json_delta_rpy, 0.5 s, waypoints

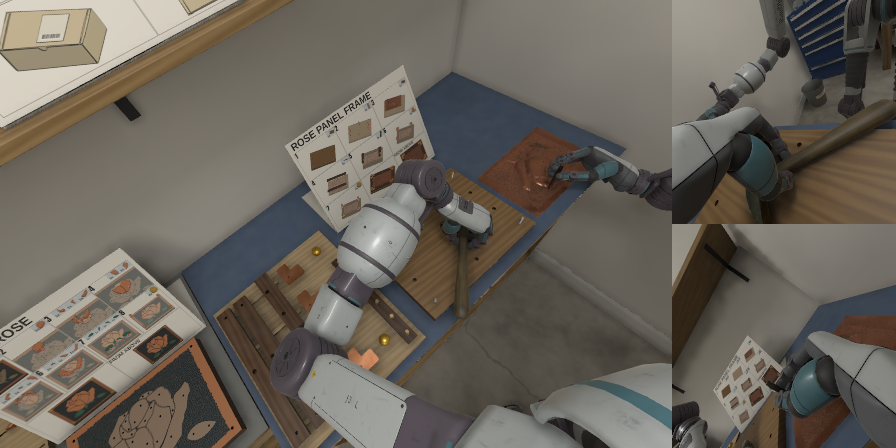R 605 -248 887, 6 100 0, 100 -6 -1, 4, tips 22 46 153, 29 70 155, 6 70 155. L 517 54 843, -2 -4 -100, 44 90 -4, 17, tips 22 -40 153, 31 -77 154, 6 -78 154. Base. Camera 186 352 1607, 54 1 -84, -24 -96 -16

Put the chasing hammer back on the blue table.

{"right": {"position": {"x": -0.1, "y": 0.0, "z": 0.1}, "grip": 0.00, "thumb": {"thumb_x": 0.5, "thumb_y": 14.9, "thumb_z": -5.0}, "index": {"index_x": 0.0, "index_y": -9.3, "index_z": -2.9}, "middle": {"middle_x": 0.3, "middle_y": -5.3, "middle_z": -2.3}}, "left": {"position": {"x": 0.0, "y": 0.1, "z": 13.1}, "grip": 0.02, "thumb": {"thumb_x": 3.6, "thumb_y": -32.8, "thumb_z": -13.2}, "index": {"index_x": -1.1, "index_y": 20.7, "index_z": -8.0}, "middle": {"middle_x": 0.0, "middle_y": 13.0, "middle_z": -5.0}}, "base": {"forward": -0.2, "left": 0.0, "turn_left": 0.0}}
